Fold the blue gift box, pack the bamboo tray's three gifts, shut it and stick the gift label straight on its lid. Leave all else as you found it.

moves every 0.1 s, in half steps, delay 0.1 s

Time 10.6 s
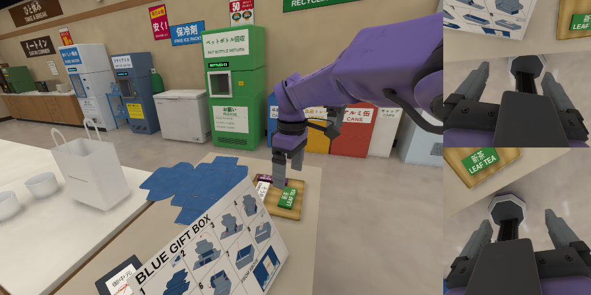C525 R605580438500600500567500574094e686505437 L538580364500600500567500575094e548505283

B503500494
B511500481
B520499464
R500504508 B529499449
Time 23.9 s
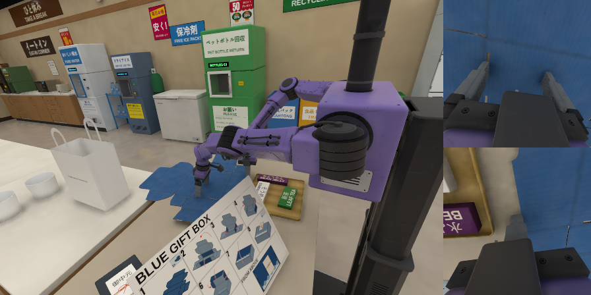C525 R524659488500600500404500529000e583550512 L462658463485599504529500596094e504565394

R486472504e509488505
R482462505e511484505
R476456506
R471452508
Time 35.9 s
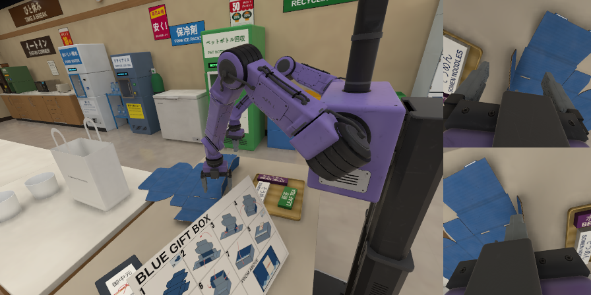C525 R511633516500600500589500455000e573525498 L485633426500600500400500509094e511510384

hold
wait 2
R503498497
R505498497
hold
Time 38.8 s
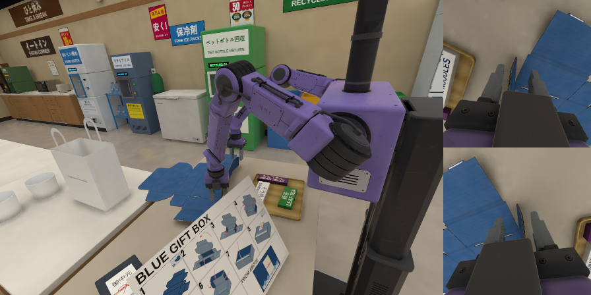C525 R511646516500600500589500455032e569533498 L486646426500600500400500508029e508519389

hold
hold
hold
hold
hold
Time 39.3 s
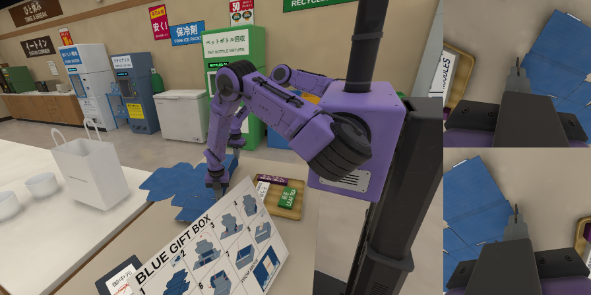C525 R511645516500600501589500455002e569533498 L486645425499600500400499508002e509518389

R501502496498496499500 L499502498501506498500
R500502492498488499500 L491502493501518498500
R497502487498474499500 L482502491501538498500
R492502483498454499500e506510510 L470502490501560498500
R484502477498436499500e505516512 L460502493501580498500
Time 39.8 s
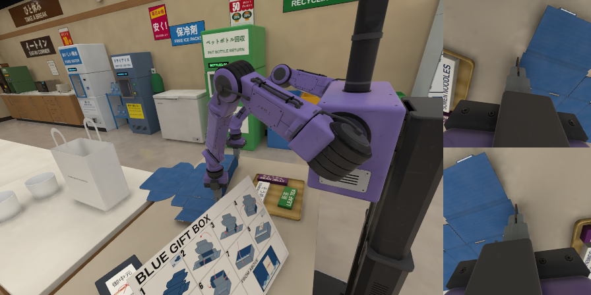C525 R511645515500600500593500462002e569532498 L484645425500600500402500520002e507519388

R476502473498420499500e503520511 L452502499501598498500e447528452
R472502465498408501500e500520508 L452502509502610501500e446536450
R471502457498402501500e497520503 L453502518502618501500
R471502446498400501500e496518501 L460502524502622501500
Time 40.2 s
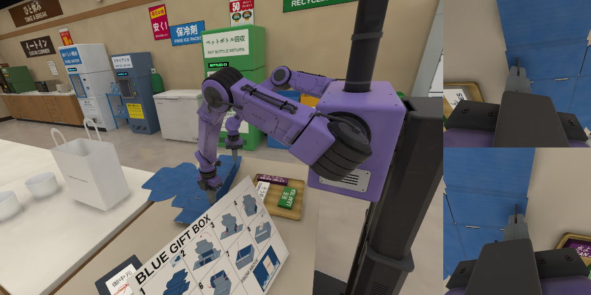C525 R508645511501600500600499504002e570535500 L477645424500600500426500567002e500522381

R474502437498402501500e492516498 L469502529502622501500
R478502430499404502500e491512495 L481502532502622501500
R484502425499404502500 L490502535502620501500
R487502420499404502500 L502502536500618500500
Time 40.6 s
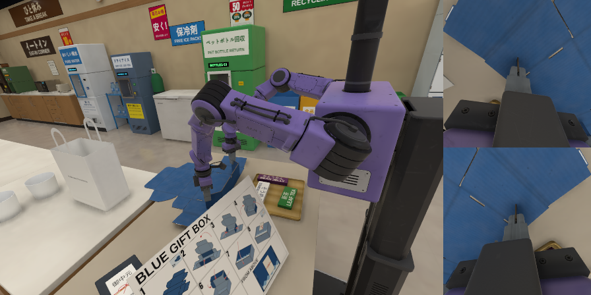C525 R504646502500600500583500555002e569537499 L472646429500600500484500599002e493529375

R490500416500404500500 L511502536500618500500
R495500413500404500500e490504491 L524502534500618500500
R499500413500404500500 L531502531502618501500e490526493
R506500412500404500500 L541502526502618501500e491522493
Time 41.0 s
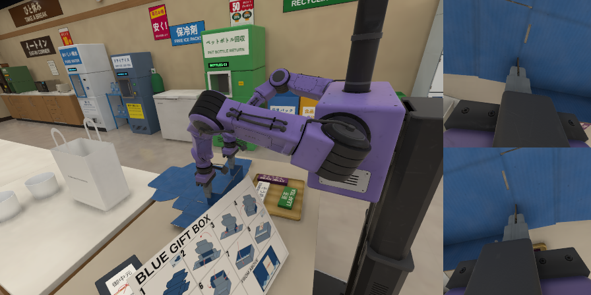C525 R502646489500600500544500590002e567538498 L474646434501600500548500588002e491534374

R511500414500404500500 L548502520502618501500e492518492
R517500417500404500500 L554502515502616501500e493516494
R522500421500404500500 L556502507499612502500e493512488
R524502430500408500500 L557502503499606502500
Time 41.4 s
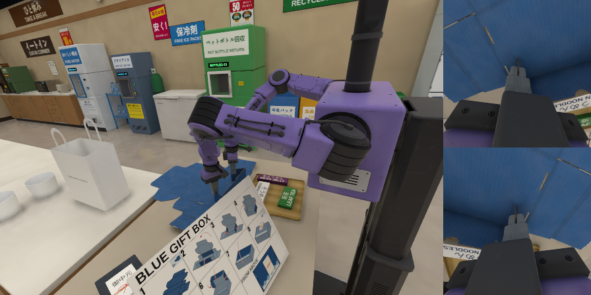C525 R504646475500600500492500600002e566538497 L482645437501600500591499542002e490537373

R524502442501412498500 L552502498499598502500
R523502454501420498500 L547502496500586500500
R522502467501432498500 L537502494500570500500
R517502478501450498500e503506505 L526502495500552500500
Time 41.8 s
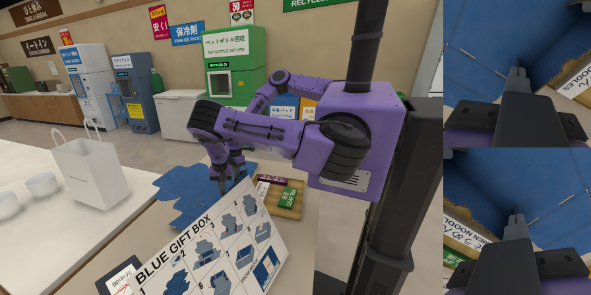C525 R507645466499600500447500585002e566538497 L490645438500600501600500491002e489539371

R510502488501470498500e503506505 L516502496
Re501504502
hold
hold
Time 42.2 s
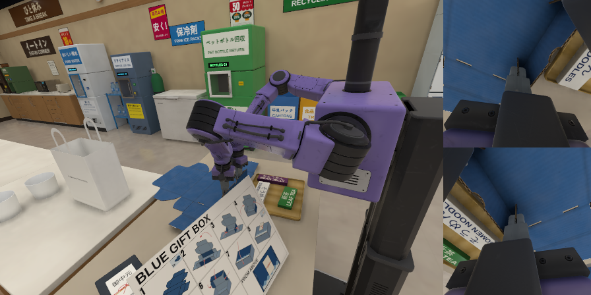C525 R509645464499600499434500575002e566539498 L492645437500600501597500475002e488539371

hold
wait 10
R496502505502508499500 L494502500500492500500
R490502514502528499500 L483502502500474500500e499504502
R484502527502554499500 L468502502500448500500e501498502
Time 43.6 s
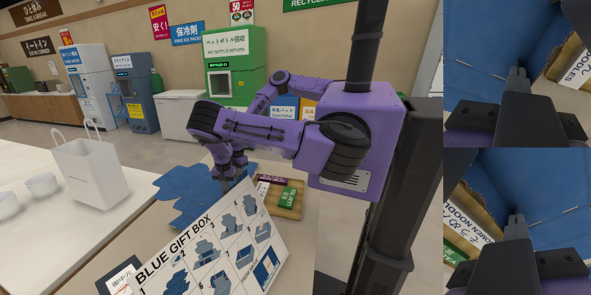C525 R509645464500600499433500575002e566539498 L493645437500600501597500475002e488539371

R478502542502580499500 L454502500500420500500e503496505
R479502554502598499500 L448502494498404499500e503492503
R484502558500604500500 L443502488500398500500e502490501
R491502562502606501500 L443502480499394502500e502486499
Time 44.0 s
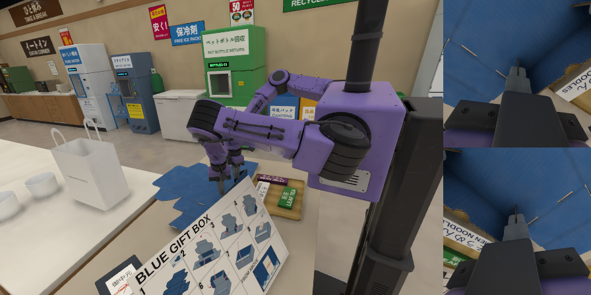C525 R506646468500600500463501593002e566538496 L487645437501600500600499510002e489538371

R499502562502608501500 L445502472499394502500
R504502559502602501500e510480503 L451502468499398502500
R510500553501592502500e509482505 L459502468499410502500
R510500538501568502500 L472502474499432502500
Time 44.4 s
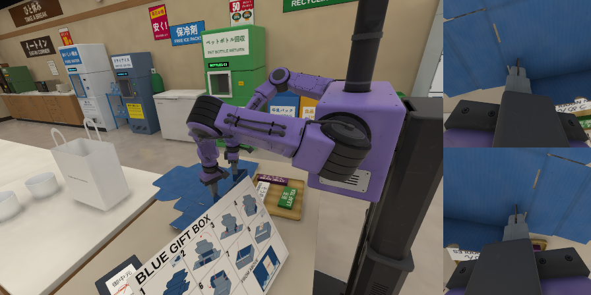C525 R506646477501600499521500598002e566536496 L479646434501600500578499563002e489536371

R506500524501542502500
L491502493500480500500
hold
hold
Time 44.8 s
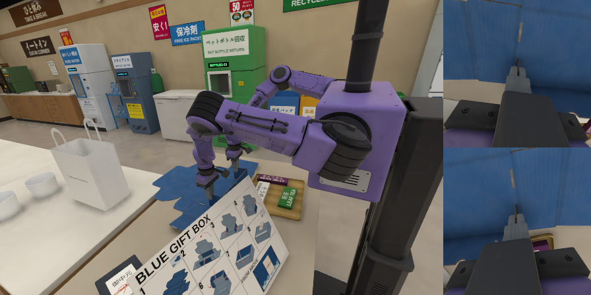C525 R507646482501600500549500587002e567534497 L475646430500600500556500583002e490534370

L499502502502500501500
hold
hold
hold
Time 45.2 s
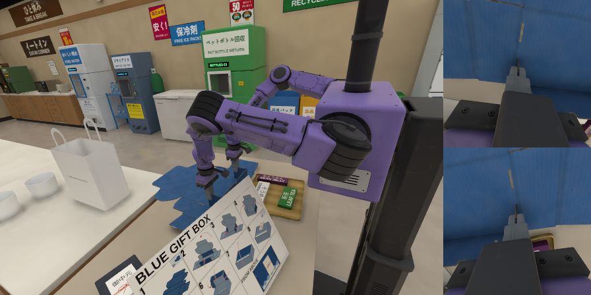C525 R507646482500600500550500587002e567534497 L475646430500600500555500583002e490534370

hold
hold
hold
R498502501
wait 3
R498502499500500500524 L500502500500500500524
hold
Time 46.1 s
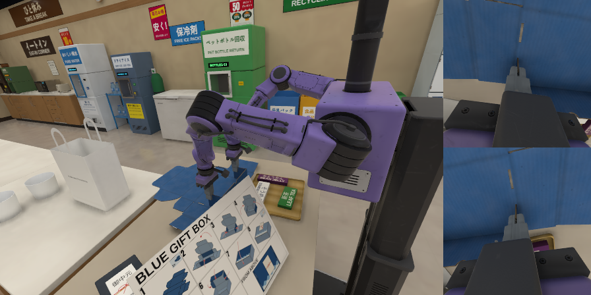C525 R507646483500600500550500587003e567534497 L475646430500600500555500583002e490534370

hold
hold
R490498507 L490498507
R470498519 L468498518
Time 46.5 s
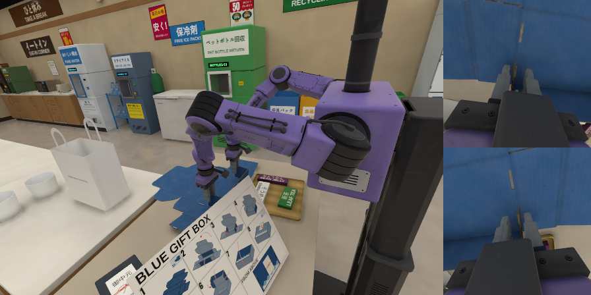C525 R507646482500600500550500587026e567534496 L475646430500600500555500583026e490534370

R446500539501498502500 L439500527
R427504563 L407504528501498502500
R432510589503500505500 L387510510503498505500e490556499
R452514611504502507500 L378514483506496508500e483554485
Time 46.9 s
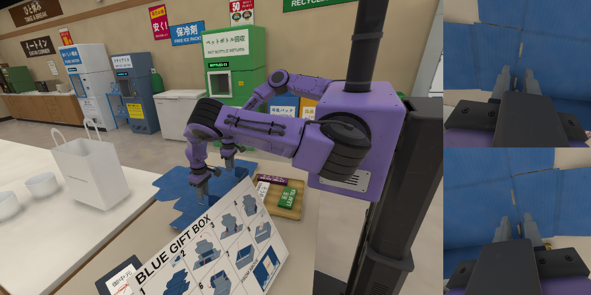C525 R498646489500600500549500587026e565538496 L465646434500600500555500584026e489538372

R477516628507504512500 L377516456507496510500e480546467
R495518638509504513500 L378518439507496512500e482540460
R500526633509504513500 L385526437507496512500
R502538619507504510500 L398538443505496512500
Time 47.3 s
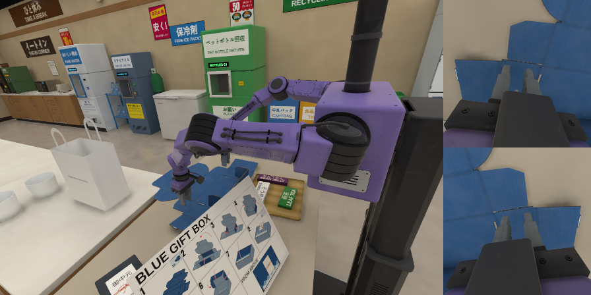C525 R494649509494600503550500586026e566546499 L445649428495600504553499585026e487546368

R500550589506502508500 L422550458
R500556554 L455556475503498505500
R500548523 L480548490
R500530506501500502500 L495530496
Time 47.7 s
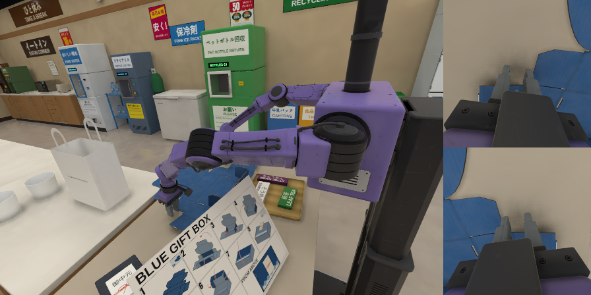C525 R494656523491599506551500586026e568555501 L434656422491599506552500586026e486555366

hold
hold
hold
hold
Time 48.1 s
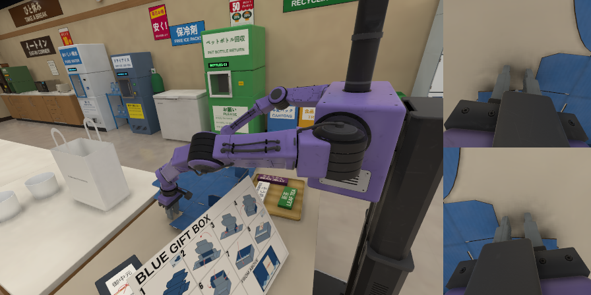C525 R494659523489599507551500586026e567558500 L433659422491599506552500586026e486558367

hold
R496502493500500500474 L505502505500500500474
R492502485 L509502513
R488502482e497506495 L513502520
R486502482 L513502522
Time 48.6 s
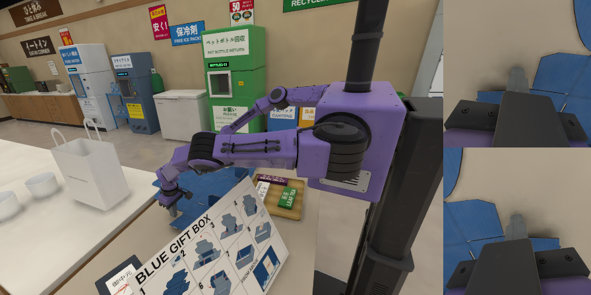C525 R494659522490599507551500586000e567558500 L434659422490599506552500586000e486558367

R486502482 L513502522
R486502482 L513502522
R487502480 L511502520
R487502480 L510502517
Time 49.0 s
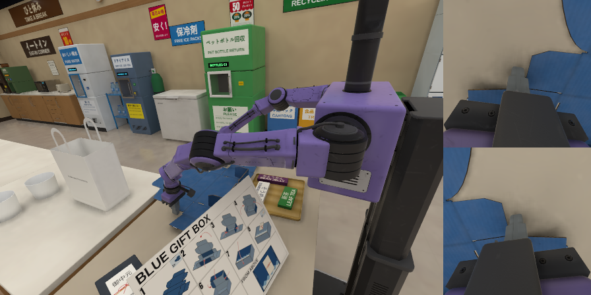C525 R492659519490599507551499586000e566559499 L436659425490599506552500585000e487558369

R490500483 L507502512
R493498490 L506500510
R495494495 L502496507
R497488497 L502490507
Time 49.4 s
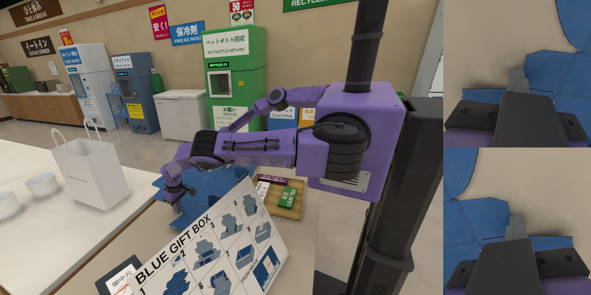C525 R491659517490599507551499586000e565559498 L437659427490599506552500586000e487558370

R495478495 L504478507
R496470493 L506468508
R493462488 L509460513
R490456483 L510456517
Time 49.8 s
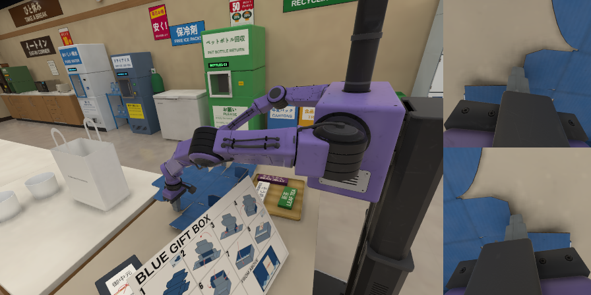C525 R490655517490599507551499586000e565557498 L437655427490599505552501586000e487556370

R487454478 L513454522
R485454473 L515454527e501470496
R483462470 L517460528
R485470473 L517470528
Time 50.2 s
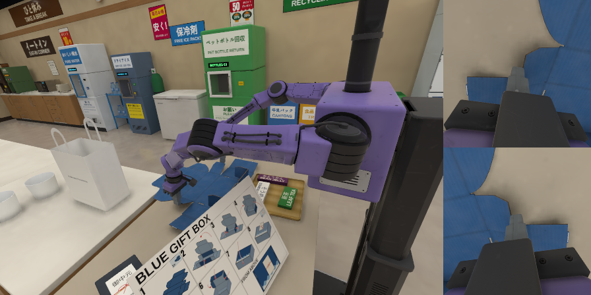C525 R489648515490599507551499586000e565551498 L438648430490599505552501586000e487550370

R487482478 L513480522
R493492488 L507492512
R506502510 L494500490
R518512532 L481512470
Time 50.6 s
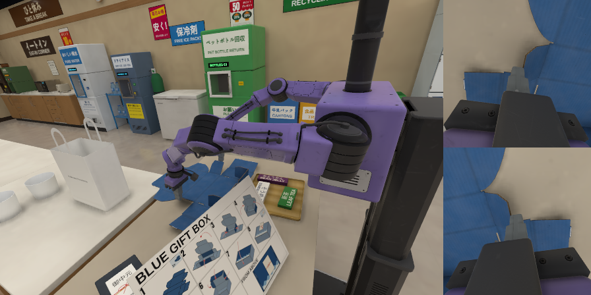C525 R487644512490599507551499586000e565548497 L440644432490599506552500585000e487548370

R526534547 L473534455
R528554547 L472556453
R521568531 L482568466
R510566517e501556498 L490566483
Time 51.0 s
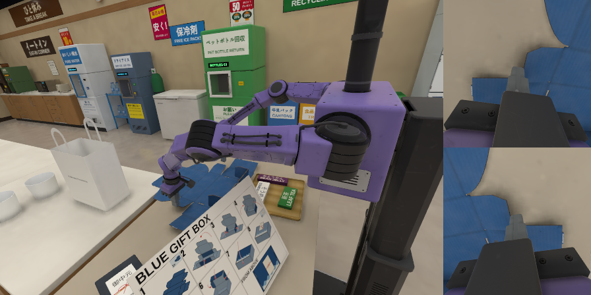C525 R491650518490599506551500586000e567550499 L436650426491599506552500586000e486550368

R503548505 L495546495
L500526500
hold
hold
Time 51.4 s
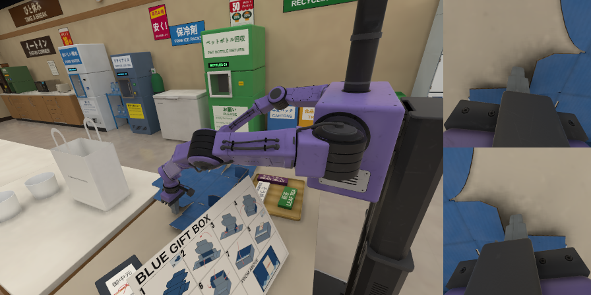C525 R492658520490599506551500586000e566558499 L435658425491599506552500586000e486557368

hold
hold
R494500490 L504500509
R488498482 L510496517498498499500
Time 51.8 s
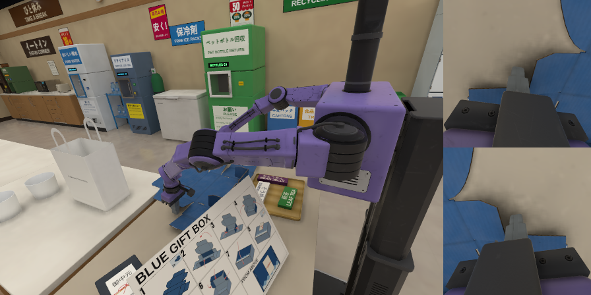C525 R492658519489599507551500586000e566558499 L435658425491599506552500586000e487557369

R486484477 L513484520
R486468477 L513468520
R484456475 L514456525
R484448469 L519450528
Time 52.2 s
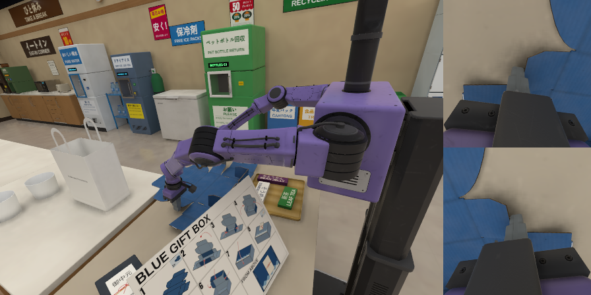C525 R490655516490599507551500586000e565556498 L437655428491599505551500586000e487555370

R478450461 L525450538e502472509
R474454453 L529456545
R469464446 L533464553
R465472440 L535472560
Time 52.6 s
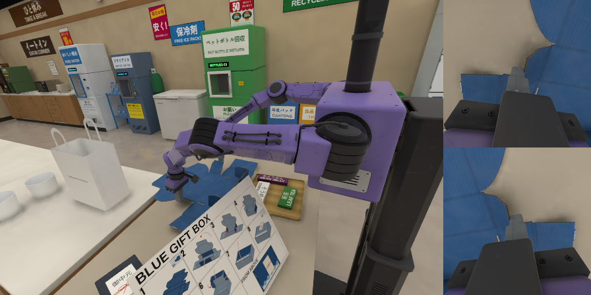C525 R487647511489599507551500586000e564550497 L440647433490599505551501586000e487550371

R463484438 L538484565
R461492437 L538492565
R463502438 L539504563
R465514440 L537514560
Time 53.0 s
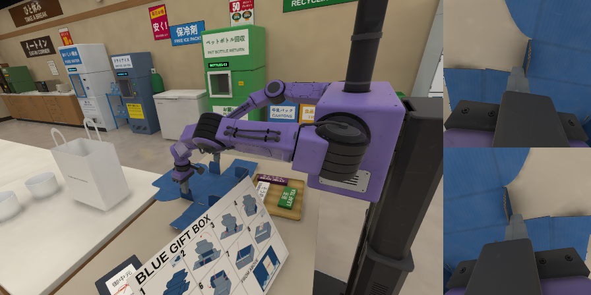C525 R481644501490599507551500586000e560549492 L446644443491599505551500586000e490549377

R467526445 L533526555
R470534450 L530534550
R476542458 L524542540
R482546468 L520546533
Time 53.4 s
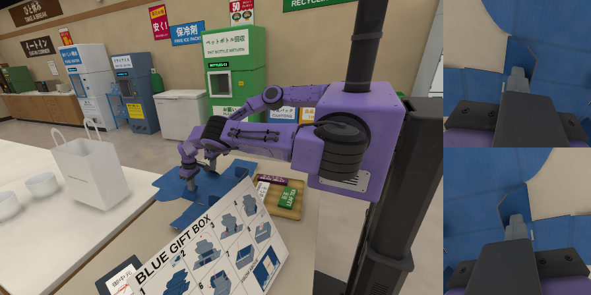C525 R475648492490599507551500586000e556553485 L452648452491599505551500586000e494553384

R487542478 L513542522
R494536486 L508536515
R496524493 L504524507
hold
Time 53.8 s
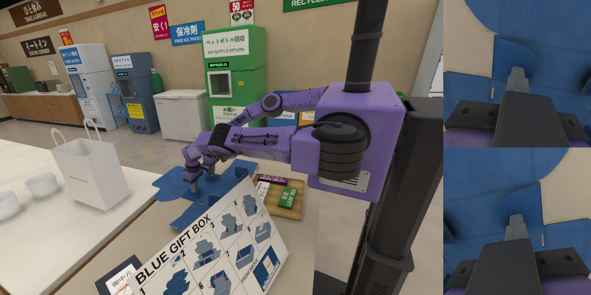C525 R473654489490599506551500586000e554561479 L454654455491599505551500586000e498561389

hold
hold
hold
hold
hold
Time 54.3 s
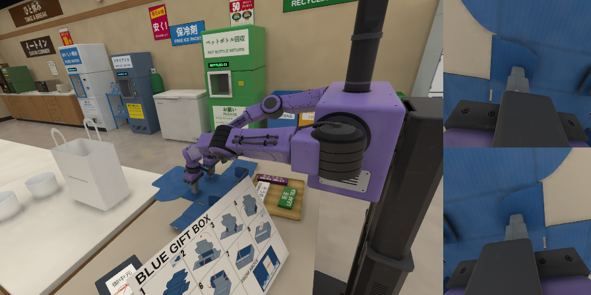C525 R473655488489599507551500586000e553562478 L454655456491599505551500586000e499562390

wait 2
R502498501 L501498498
R504484507 L496484493
R510464517e510466532 L490464483
R517440530 L483440472e469440462
R523420537 L477420463
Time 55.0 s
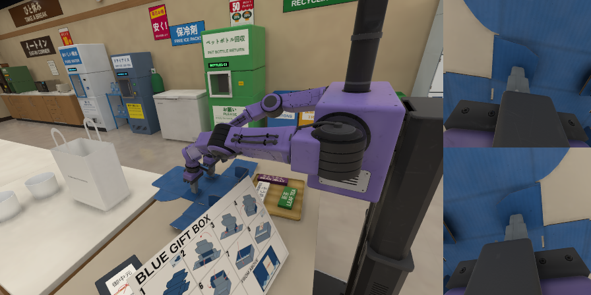C525 R474654489490599507551500586000e554560480 L453654455491599505551500586000e498560389

R527408545 L473408455
R531406540499500498500 L472404453
R535424499496500493500 L472422467
R537450448492500485500 L470448488502500501500
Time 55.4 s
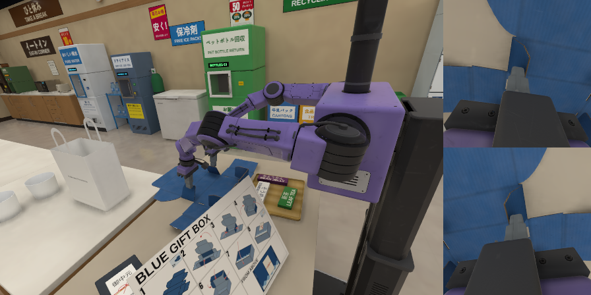C525 R478640496489599507551500586000e558548489 L449640448490599505551500586000e492547381

R537474402490500483500 L467474507505500505500
R534490379490500483500 L464492517506500510500
R528502369491500487500 L466504518507502512500
R523512372e481484464 L469510516507502512500
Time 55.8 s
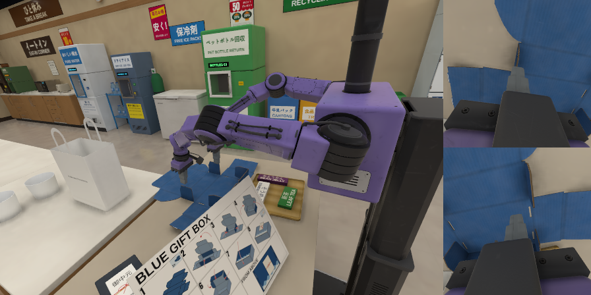C525 R483634485497600502551500586000e559540488 L444634448488599507551500586000e492545379

R518514389e484490469 L473512513507500512500
R514514411 L478512513507500510500
R508510442
R504506470 L493504504503500505500
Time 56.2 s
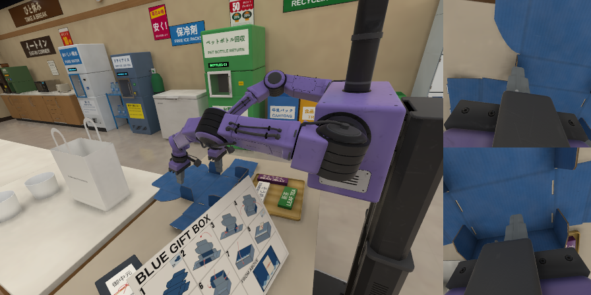C525 R486636466500600500551500586000e556537483 L440636450482598511551500586000e492547381

hold
hold
hold
hold
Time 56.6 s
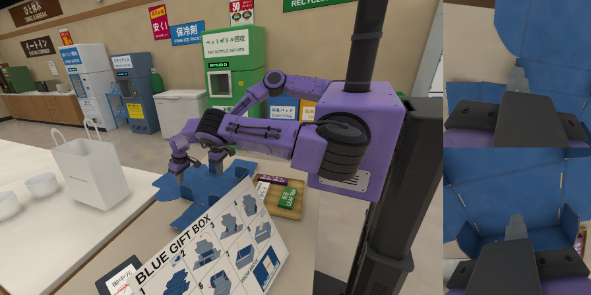C525 R487637463500600500551500586000e556537481 L439636451480597512551500586000e492547381

hold
R500500500500500500540 L500500500500500500536
R500500500500500500540
R500500500500500500540
R501500498500500500540
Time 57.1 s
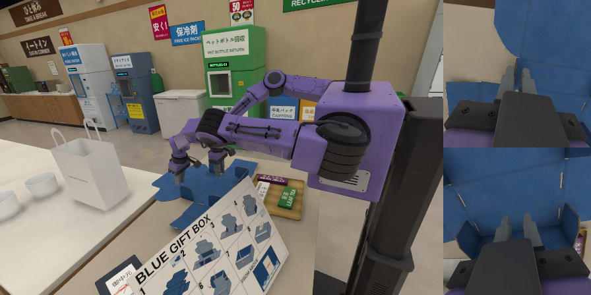C525 R487637463500600500551500586039e556537481 L439636451480597512551500586030e492547381

R501500498500500500540
R500500500500500500516
hold
hold
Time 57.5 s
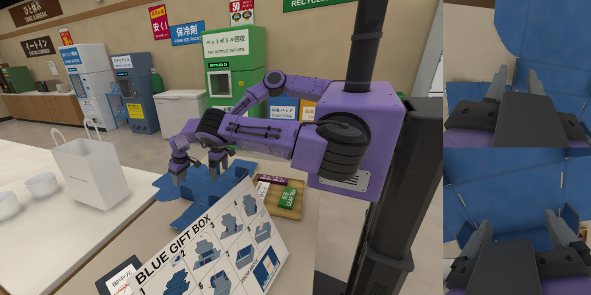C525 R487637462500600500551500586094e556537481 L439636451480597512551500586036e492547381

R501510498 L500508500
R499528496 L500522500
R496552491 L500542500
R494572490 L500560500
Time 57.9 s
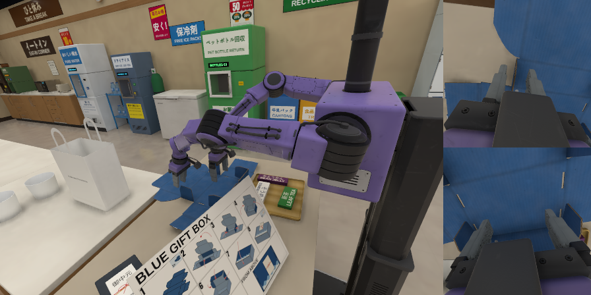C525 R487639462500600500551500586094e555538481 L439638451480597512551500586036e492548381

R493586488 L500570500
R493592488502498501500 L502572499
R494584486 L502564499
R497572489e493562481 L502554499
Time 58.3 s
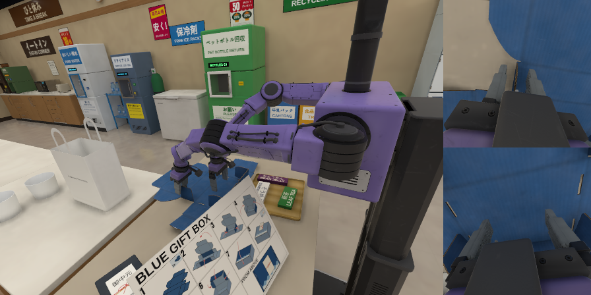C525 R486652460500600500551500586094e552547477 L439649451480597512552500586036e494556383

R498550493 L501538498
L500522500
R501518498
L498506501500498500500
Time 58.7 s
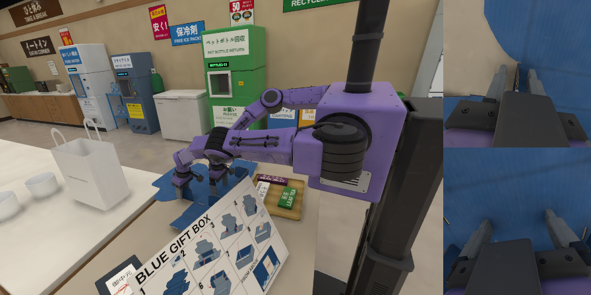C525 R485658459500600500551500586094e551555475 L439654450480597512552500586036e495562385

hold
hold
hold
L498502501500500500464
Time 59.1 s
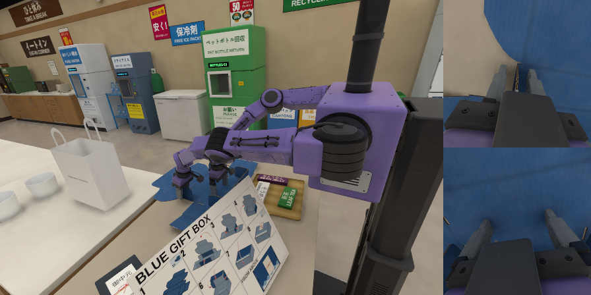C525 R485658459500600500551500586094e551555475 L439655450480597512551500586036e495562385

hold
hold
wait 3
L498500499
L499498498
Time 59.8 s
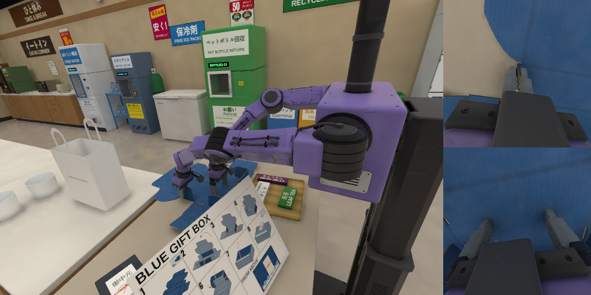C525 R485658459500600500551500586094e551555475 L439655450480597512551500586006e495562385

L504490495
L513482491e483464479
L523474486
L537464479
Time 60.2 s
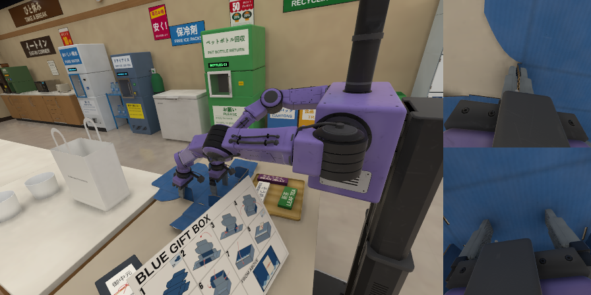C525 R485658459500600500550500586094e551555475 L439654450478597513550500586006e494559384

L548462476
L556466472
L562474470
L567482467
